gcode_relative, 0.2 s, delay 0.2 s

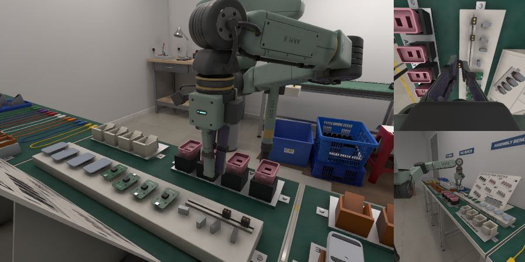R 719 31 83, 0 0 -100, 98 -22 0, 9. Base. Camera 1068 118 309, -87 -29 -39, -32 95 1

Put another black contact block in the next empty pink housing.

G91 G1 X-42.8 Y-8.4 Z-0.1 A0.0 B0.0 C0.0 S6.7
